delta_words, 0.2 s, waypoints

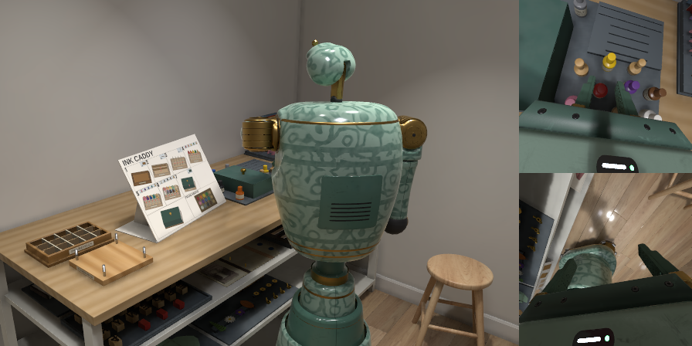R 425 883 1766, 0 100 0, 99 0 12, 110. L 95 640 2022, -52 74 42, 62 0 78, 36. Base. Camera 1573, 1 32 95, 100 -2 0

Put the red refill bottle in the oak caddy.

R near 1 tipaway 0 L down 10 tipaway 0 B500500500
